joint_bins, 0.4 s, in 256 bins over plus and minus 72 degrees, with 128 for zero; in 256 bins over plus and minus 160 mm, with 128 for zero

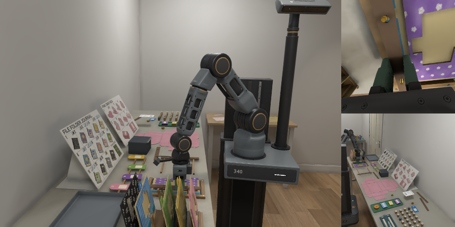R joints 54 33 126 3 20 27, 271 -287 41, 2 0 -100, -99 -11 -2, 21. Torso joints 576. Base. Camera 1277 -139 581, -96 -18 -22, -19 98 1

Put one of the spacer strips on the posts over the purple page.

129 132 128 140 123 115 30 128 128 128 128
